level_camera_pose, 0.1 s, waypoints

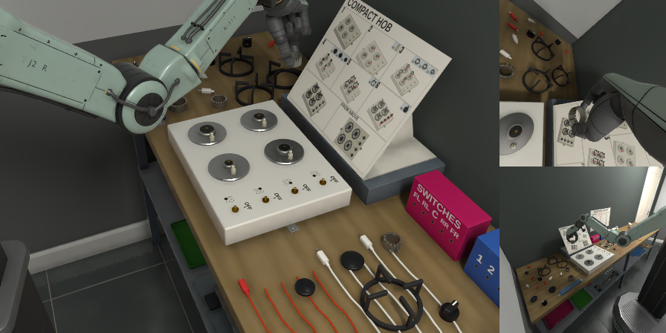R 100 540 1047, 29 95 -8, 26 0 97, 22, tips 19 27 149, 20 83 150, 8 54 75, -13 51 67. Base. Camera 1559, 0 64 77, 100 -1 0
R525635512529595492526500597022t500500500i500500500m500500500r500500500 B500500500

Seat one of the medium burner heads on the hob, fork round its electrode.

R523637510529596497509501600008t501514497i502486496m500500501
